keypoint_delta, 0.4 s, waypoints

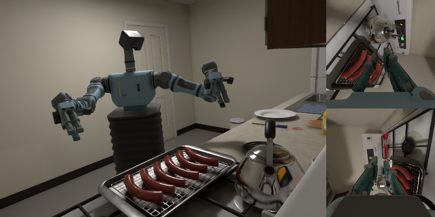R -295 182 636, 50 34 -80, -18 94 29, 16. L 226 162 839, 3 57 -82, 1 -82 -57, 16. Camera 432, -2 20 98, 100 9 0

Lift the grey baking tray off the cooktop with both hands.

R500599500 L500599500
